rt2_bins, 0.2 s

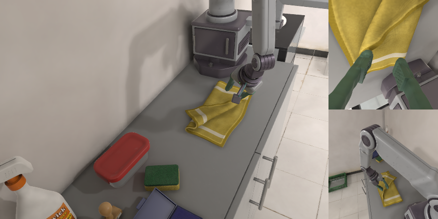R 262 164 893, -36 -43 -83, -15 -85 51, 33. Camera 960 387 1434, -61 -47 -64, -53 84 -11

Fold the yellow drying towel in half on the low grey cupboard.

0 137 116 129 140 118 106 171
